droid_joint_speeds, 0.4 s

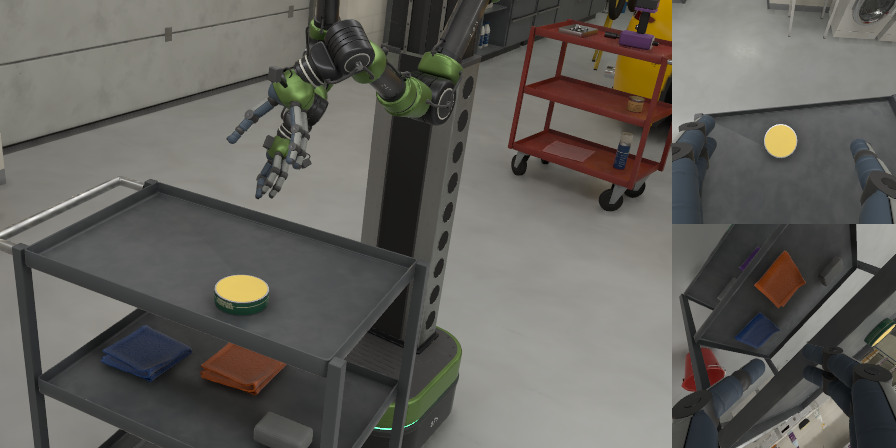R joints -29 -24 112 -30 -83 -15, 406 -138 866, 69 15 -71, 35 79 50, 36, tips 0 -27 146, 12 26 147, -12 26 147. L joints -3 30 93 40 -87 86, 742 117 1140, 61 -4 -79, -6 -100 0, 126, tips 0 75 145, 12 -74 147, -12 -74 147. Torso joints 727. Camera 1776 926 1637, -76 -47 -44, -56 82 8

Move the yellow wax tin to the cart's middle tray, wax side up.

[-0.01, 0.00, 0.00, 0.00, 0.00, 0.01, 0.71, 0.000, 0.000, 0.000, 0.000, 0.000, 0.000, 0.000, 0.000, 0.000, 0.00, 0.00, 0.00, 0.00, 0.00, 0.00, 0.00, 0.000, 0.000, 0.000, 0.000, 0.000, 0.000, 0.000, 0.000, 0.000, -0.089]
